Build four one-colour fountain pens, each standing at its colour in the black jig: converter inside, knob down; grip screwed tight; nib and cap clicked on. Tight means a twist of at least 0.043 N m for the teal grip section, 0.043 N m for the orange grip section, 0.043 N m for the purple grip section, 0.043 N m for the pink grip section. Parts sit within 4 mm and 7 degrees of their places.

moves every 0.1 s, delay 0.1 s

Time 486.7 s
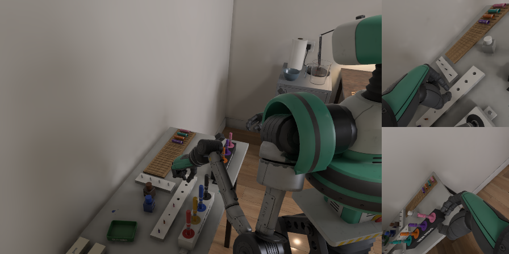C532 R569684540429529436448540576026t515526624i524568625m506567625r490540566l478539560e658630486 L493686453500600500584500446000t515464623i516444624m506456574r490460565l479461559e541660361

L477514442500490501500e513471459
L479510444500489500500i500499500e510469463
L483508454499491500500e507473472
L489505468499494500500e505482482
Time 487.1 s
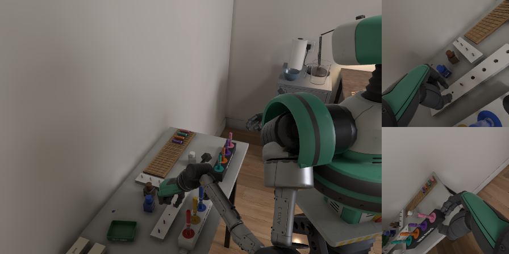C532 R569683540429529436448540576026t515526624i524568625m506567625r490540566l478539560e658630486 L482692429500600501591500459005t515468624i515439625m506456574r490460566l478461560e547648344

L494502483
L498501493
hold
hold
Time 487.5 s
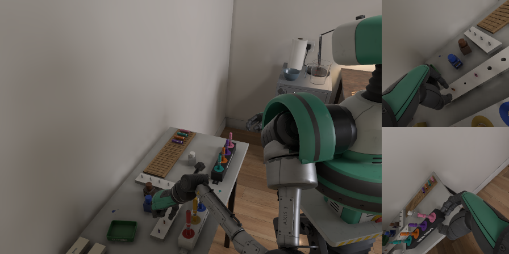C532 R569684540429529436448540576026t515526624i524568625m506567625r490540566l478539560e658630486 L479694420500600500593500464005t515468624i516439625m506456574r490460566l478461560e548643339

hold
L498502501
L496505502
L494510503
L494513503
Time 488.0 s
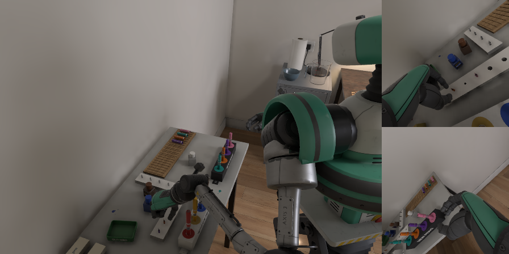C532 R569684540429529436448540576026t515526624i524568625m506567625r490540566l478539560e658630486 L478695420500600500593500464005t515468624i516439625m506456574r490460566l478461560e548644339

L496513502
L498512501
L499509500
L500505500500499501500
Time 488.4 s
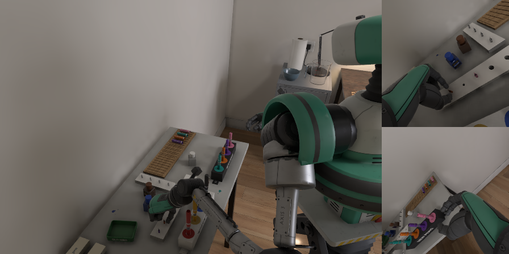C532 R569684540429529436448540576026t515526624i524568625m506567625r490540566l478539560e658630486 L476700421500600500593500464005t515468624i516439625m506456574r490460566l478461560e547646341

L500502500
hold
hold
Lt500498500i500502500
L501500501t500495500i500505500
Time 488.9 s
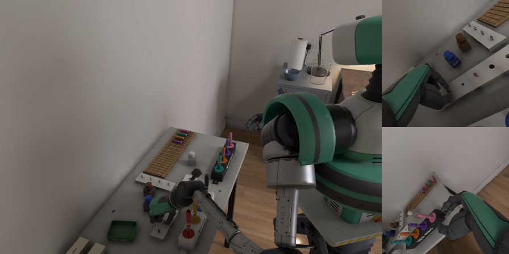C532 R569684540429529436448540576026t515526624i524568625m506567625r490540566l478539560e658630486 L476701421500600500594500465005t515468624i516439625m506456574r490460566l478461560e547646342

hold
Lt501496500i501505500
Lt500496500i500505500
Lt500496500i501505500
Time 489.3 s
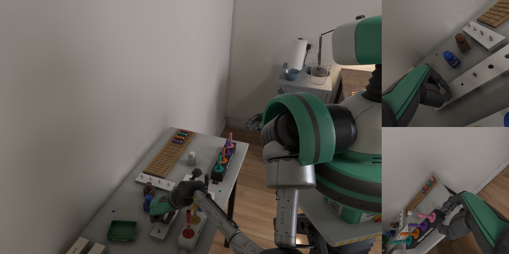C532 R569684540429529436448540576026t515526624i524568625m506567625r490540566l478539560e658630486 L476701422500600500594500465000t515463624i516444626m506456574r490460566l478461560e547647342

Lt500499499i500502499
Lt501497499i501504498m500500498r500500498l500500498
L500499499m500500497r500500497
L500498500t501495499i501505499m500500497l501500497
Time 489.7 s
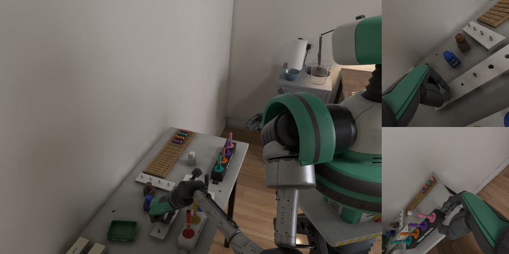C532 R569684540429529436448540576026t515526624i524568625m506567625r490540566l478539560e658630486 L476701422500600500594500465000t515463624i516446625m506456573r490460565l478461559e547647342

L500496500m500500498r500499498l501499498
L500496500
hold
hold
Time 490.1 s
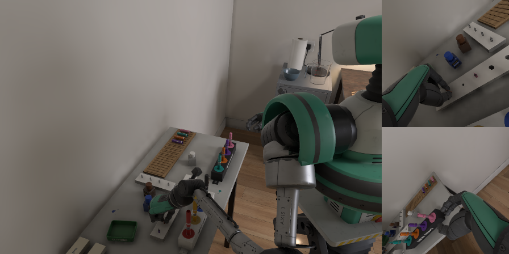C532 R569684540429529436448540576026t515526624i524568625m506567625r490540566l478539560e658630486 L476700421500600500594500465000t515462624i517446626m506456570r490459563l479460556e547646342

hold
L500497501
L501493502
L504489509m500500499r500500499l500500499
L507486519
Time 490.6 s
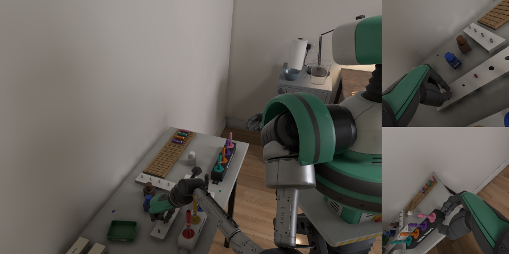C532 R569684540429529436448540576026t515526624i524568625m506567625r490540566l478539560e658630486 L476699422500600500594500465000t515462624i517446626m506456570r490459563l479460556e547646342

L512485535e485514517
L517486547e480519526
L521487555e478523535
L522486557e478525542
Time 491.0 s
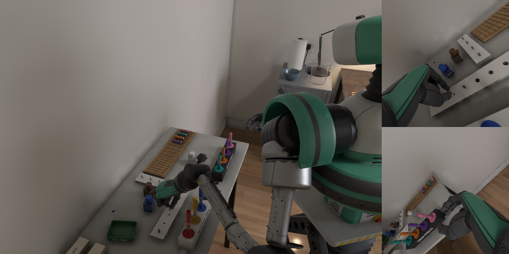C532 R569683540429529436448540576026t515526624i524568625m506567625r490540566l478539560e658630486 L481693434499600500594500465000t515462625i517446626m506456569r490459562l479460556e542651349

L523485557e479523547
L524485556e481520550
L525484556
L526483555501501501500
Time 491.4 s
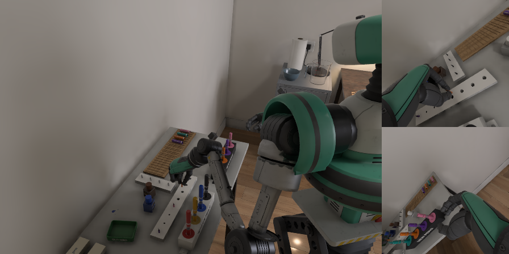C532 R569684540429529436448540576026t515526624i524568625m506567625r490540566l478539560e658630486 L492687458499600500594501465000t515461624i517448626m506456569r490459562l479460556e534661368

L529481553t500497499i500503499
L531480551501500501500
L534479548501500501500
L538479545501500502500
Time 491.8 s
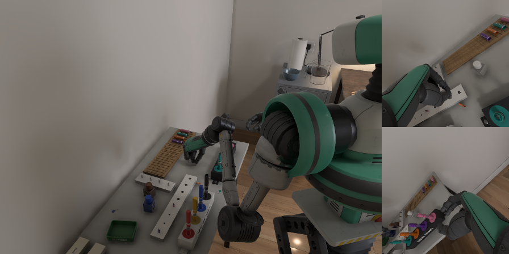C532 R569684540429529436448540576026t515526624i524568625m506567625r490540566l478539560e658630486 L504680479498600501593502464000t515460624i517448625m506456569r490459562l479460556e532665391

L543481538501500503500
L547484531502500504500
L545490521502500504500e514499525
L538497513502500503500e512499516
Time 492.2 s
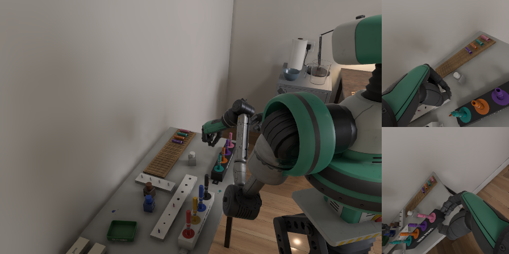C532 R569684540429529436448540576026t515526624i524568625m506567625r490540566l478539560e658630486 L522672495493600502593507465000t515460624i517448625m506456569r490459562l479460556e538665410

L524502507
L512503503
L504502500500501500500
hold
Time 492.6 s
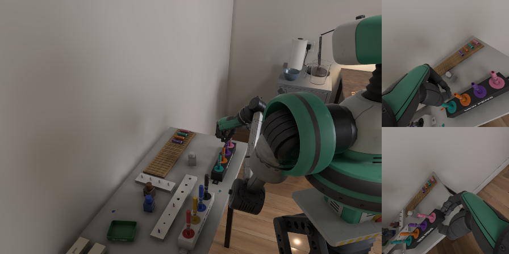C532 R569684540429529436448540576026t515526624i524568625m506567625r490540566l478539560e658630486 L533671499490599504593511465000t515460624i517448625m506456569r490459562l479460555e542665414

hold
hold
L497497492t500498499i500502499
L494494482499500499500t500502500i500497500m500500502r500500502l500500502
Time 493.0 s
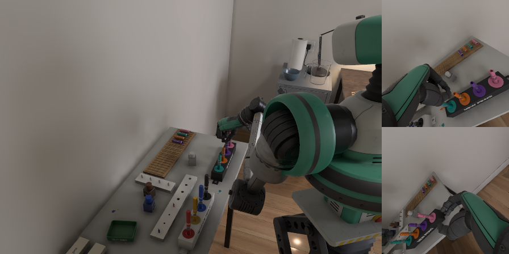C532 R569684540429529436448540576026t515526624i524568625m506567625r490540566l478539560e658630486 L533672499490599504593511464000t515460624i517448625m506456569r490459562l479460555e542665414

L489492467499500497500t500506500i499492500m500500504r500501503l500501503
L485494455499500496500t500508500i499491500m500500505
L484506450498500495500m500500502r500500502l500500502e502506452
L486521454498500495500m500500501r500500502e511504446
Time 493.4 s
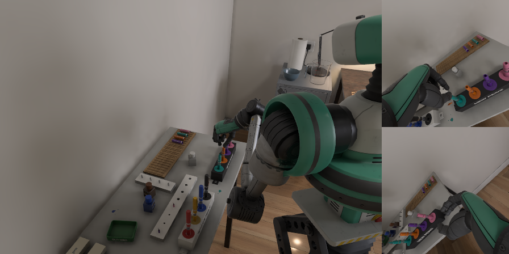C532 R569684540429529436448540576026t515526624i524568625m506567625r490540566l478539560e658630486 L529669487493600503593507464001t515465624i516442625m506456573r490460564l479461558e539667404

L489536463498499496500
L493543473499499497500
L495537483
L498525491
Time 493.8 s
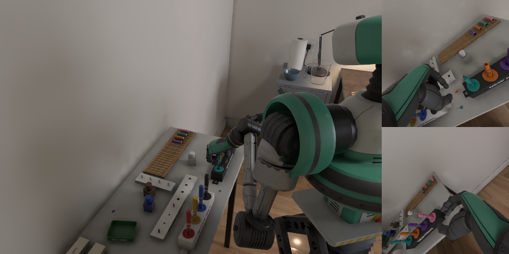C532 R569684540429529436448540576026t515526624i524568625m506567625r490540566l478539560e658630486 L524682471499600501594501465006t515468624i516439625m506456574r490460566l478461559e542667383

L499512496499500500500
L500504499
hold
hold
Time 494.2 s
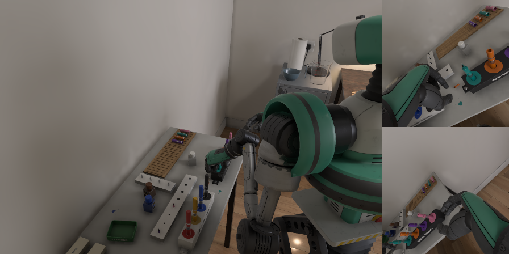C532 R569684540429529436448540576026t515526624i524568625m506567625r490540566l478539560e658630486 L523689468500600500594500465006t515468624i516439625m506456574r490460566l478461559e543666377

Li500499500
Lt499504502i499493502
Lt499517503i498479503
Lt500532501i499465500
L500500500t501537498i501464497
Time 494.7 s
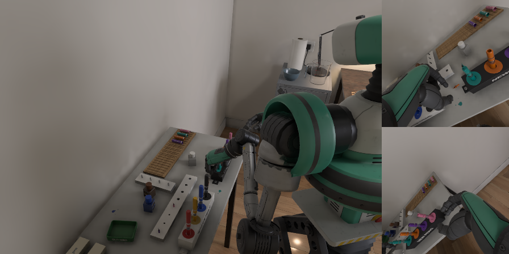C532 R569684540429529436448540576026t515526624i524568625m506567625r490540566l478539560e658630486 L523689469500600500594500465016t514474626i515431627m506456574r490460566l478461559e543666378

Lt501528496
Li501489497
hold
hold
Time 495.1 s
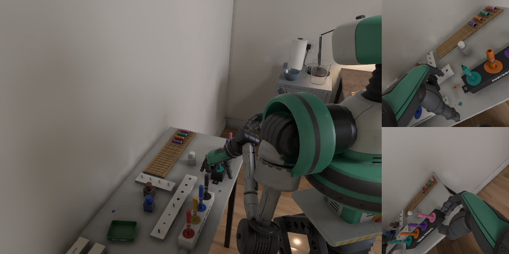C532 R569684540429529436448540576026t515526624i524568625m506567625r490540566l478539560e658630486 L523689469500600500594500465070t515511623i516395624m506456574r490460566l478461559e543666378

hold
hold
L500500500t500490502i500510502
L499501500t500485501i500516501
L499503500t500485499i500517496
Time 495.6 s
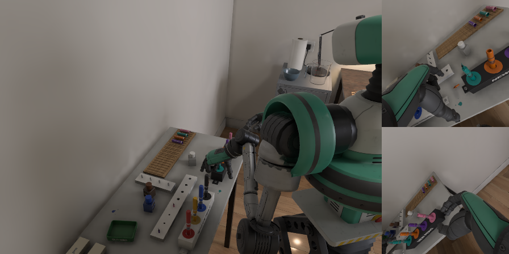C532 R569684540429529436448540576026t515526624i524568625m506567625r490540566l478539560e658630486 L523689469500600500594500465064t515507624i515400625m506456574r490460566l478461559e543666378

L498504500t500488493i500513490
L498505501t500488485i501512483
L498505501t501489485i501510487
L498504501t501490489i501510493
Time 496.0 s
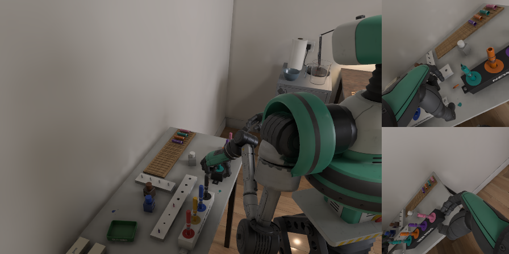C532 R569684540429529436448540576026t515526624i524568625m506567625r490540566l478539560e658630486 L522691469500600500594500465035t516488614i516421611m506456574r490460566l478461559e543666377

L498504500t501488495i501510499
L498505500i501512500
L498505500t501490500i501505500
L498505501i501505500
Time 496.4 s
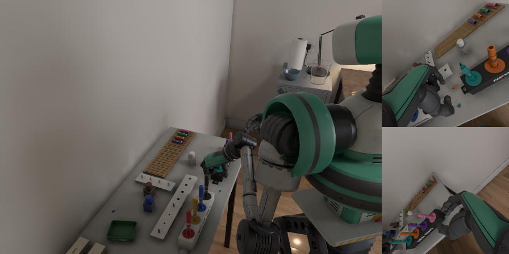C532 R569684540429529436448540576026t515526624i524568625m506567625r490540566l478539560e658630486 L521693469500600500594500465016t517476606i517434608m506456574r490460566l478461559e543666377

L498505501t500495500i500503500
L498505501t500501500i500501500
L498505500t499502498i500504498m500500498r500500498l501500499
L498505500t500499500i500501500m500501500r499500500l500501500
